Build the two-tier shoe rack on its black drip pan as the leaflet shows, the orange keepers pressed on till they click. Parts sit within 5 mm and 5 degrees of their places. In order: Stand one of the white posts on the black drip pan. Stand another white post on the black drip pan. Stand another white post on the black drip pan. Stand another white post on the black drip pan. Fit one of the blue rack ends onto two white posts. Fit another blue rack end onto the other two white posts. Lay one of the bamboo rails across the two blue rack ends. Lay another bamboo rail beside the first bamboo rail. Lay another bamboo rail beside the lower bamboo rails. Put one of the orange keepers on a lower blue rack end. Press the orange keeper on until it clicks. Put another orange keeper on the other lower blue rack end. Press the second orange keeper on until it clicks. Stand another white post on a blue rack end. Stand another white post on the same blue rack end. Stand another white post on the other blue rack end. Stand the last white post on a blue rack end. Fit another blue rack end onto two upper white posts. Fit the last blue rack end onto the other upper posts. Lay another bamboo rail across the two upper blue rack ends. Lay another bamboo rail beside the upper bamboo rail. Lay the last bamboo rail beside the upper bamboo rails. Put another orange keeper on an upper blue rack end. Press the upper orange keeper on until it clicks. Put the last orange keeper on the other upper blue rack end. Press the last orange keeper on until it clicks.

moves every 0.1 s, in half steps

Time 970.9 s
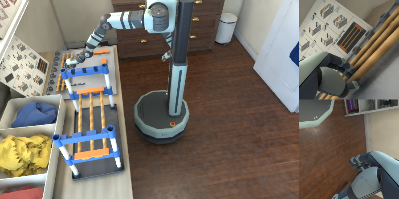C548 R541830672511584553405525480081t513490603i518589604m503590605r489590602e522727641 L359756548467594495593533514011t512472604i520449606m505448605r492466550e439663542

L503428490
L508418475501500498500
L513412456m500505498r500499499
L519408443501498496500
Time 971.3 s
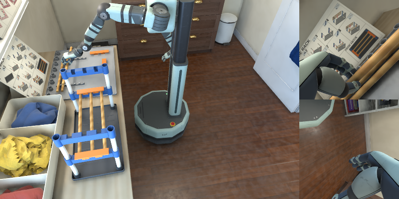C548 R541830672511584553405525479081t513490603i518589604m503590605r489590602e522727641 L360742544467594496593533515011t512472604i520449606m505448605r492466548e438645538

L522408435501498493500
L524406434
L522406433502500494500r499499499
L522408435502500494500
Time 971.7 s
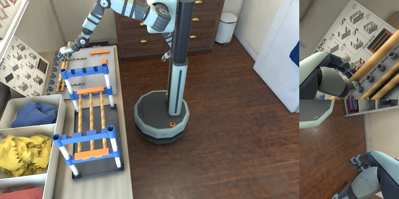C548 R541830672511584553405525480081t513490603i518589604m503590605r489590602e522727641 L364721530471596496594529516011t512472604i520449606m506448605r492465547e443626530

L521406434501500493500
L522408435499500494500
L522408435499498494500
L522408435502498494500
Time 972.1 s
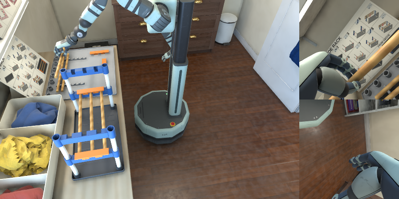C548 R541830672511584553405525480081t513490603i518589604m503590605r489590602e522727641 L368705518475597497595526516011t512472604i520449606m506448605r491464547e453610522

L522408435502500494500
L524408434501500493500
L525412432
L527416429501498496500t503487496
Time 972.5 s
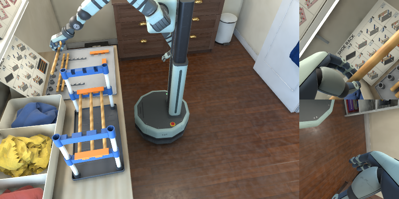C548 R541830672511584553405525480081t513490603i518589604m503590605r489590602e522727641 L373684503479598498596521517011t512472604i520449606m506448605r491464547e464600514

L531422425502498494500
L538430417501500493500
L543440411501500493500
L548454407501498493500
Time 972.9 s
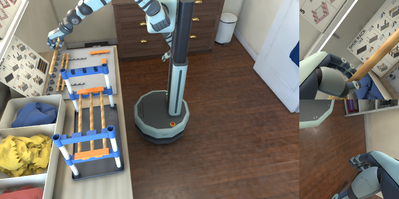C548 R541830672511584553405525480081t513490603i518589604m503590605r489590602e522727641 L381670486484599499597516518011t513472604i521449606m506448605r491464547e475595506

L551466407501498493500
L555480405501500493500
L559490404502500494500
L561502405502498494500
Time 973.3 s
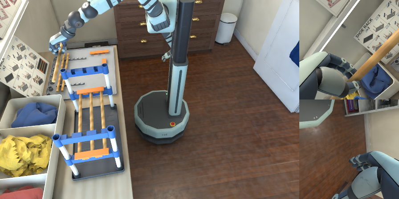C548 R541830672511584553405525480081t513490603i518589604m503590605r489590602e522727641 L392665466489599500598511518011t513472604i521449606m506448605r491464547e483595497

L562510406499498494500
L561516408499500494500
L560518409499500494500
L560520409502498494500
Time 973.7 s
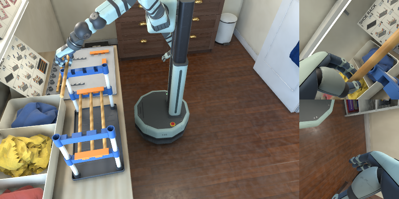C548 R541830672511584553405525480081t513490603i518589604m503590605r489590602e522727641 L404668447493600500598507519011t513472604i521449606m506448605r491464547e489599488

L561518410501498496500
L562518409501500496500
L562518409499500494500
L560520412501498493500
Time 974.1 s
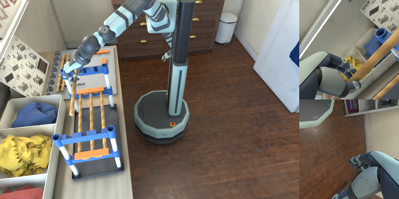C548 R541830672511584553405525480081t513490603i518589604m503590605r489590602e522727641 L417673427496600501598503519011t513472604i521449606m506448605r491464547e493605478

L555518418
L546514432501500496500
L536510450500500497500
L521504471
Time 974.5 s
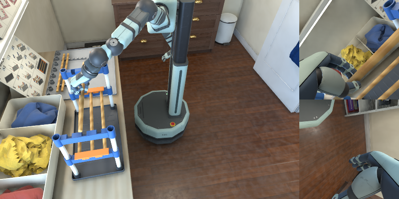C548 R541830672511584553405525480081t513490603i518589604m503590605r489590602e522727641 L427676412500600502598500520011t513472604i521449606m506448605r491464547e495614471

hold
L502496501
hold
hold
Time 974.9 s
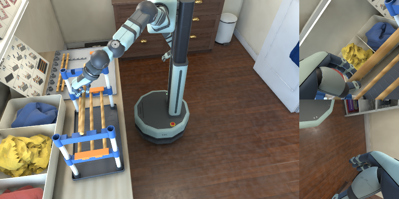C548 R541830672511584553405525480081t513490603i518589604m503590605r489590602e522727641 L428677411500600502598500520011t513472604i521449606m506448605r491464547e495615470

hold
hold
L501498506
hold
hold
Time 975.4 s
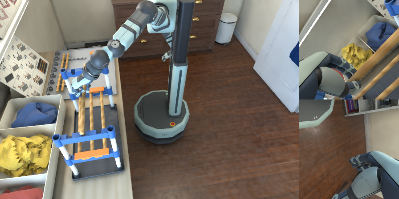C548 R541830672511584553405525480081t513490603i518589604m503590605r489590602e522727641 L428677411500600502598500520011t513472604i521449606m506448605r491464547e495615470

hold
L498496506500496497500
L495494509500494497500
L495498512501496498500
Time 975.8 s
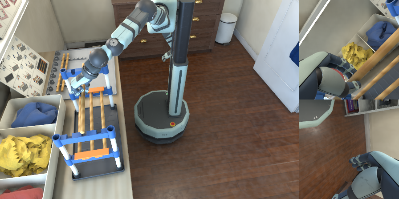C548 R541830672511584553405525480081t513490603i518589604m503590605r489590602e522727641 L427676412501600502597499522011t513472604i521449606m506448605r491464547e494614471

L500504510506498499500
L502514507507498501500
L503520500506500502500
L503520497
